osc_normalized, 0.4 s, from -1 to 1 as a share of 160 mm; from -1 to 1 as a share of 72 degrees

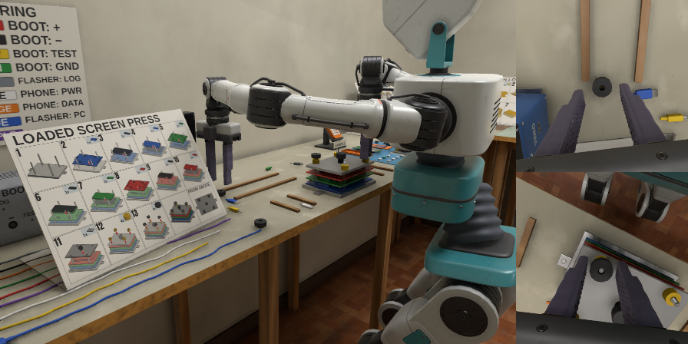R 264 -66 104, 0 0 -100, -14 99 0, 38. L 577 264 54, 0 0 -100, -100 1 0, 47. Base. Camera -136 1072 390, 56 -78 -28, -82 -58 -1

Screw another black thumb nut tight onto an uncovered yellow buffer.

[0.000, 0.001, -0.002, -0.002, 0.000, 0.710, 0.64, 0.000, 0.000, 0.000, 0.000, 0.000, 0.000, 0.26, 0.000, 0.000, 0.000]
